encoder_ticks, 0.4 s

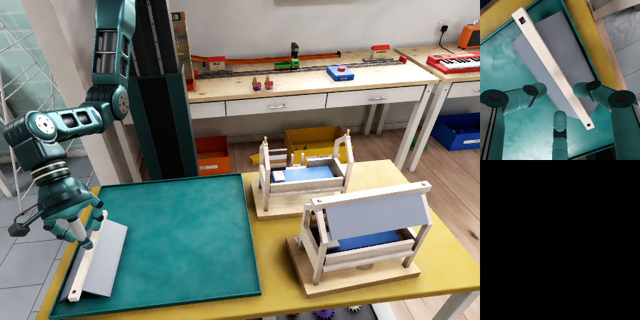R joints 13 33 79 26 -82 140, 600 -69 107, 0 0 -100, -86 -51 0, 40, tips 0 -28 152, 24 14 153, -25 14 153. Torso joints 751. Base. Camera 1043 250 619, -79 5 -61, 9 99 -4
2194,2426,2952,2348,1114,3644,40,0,-28,152,24,14,153,-25,14,153,751,0,0,2048

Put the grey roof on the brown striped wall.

2195,2417,2921,2351,1149,3625,39,0,-28,153,24,14,153,-24,14,153,751,0,0,2048
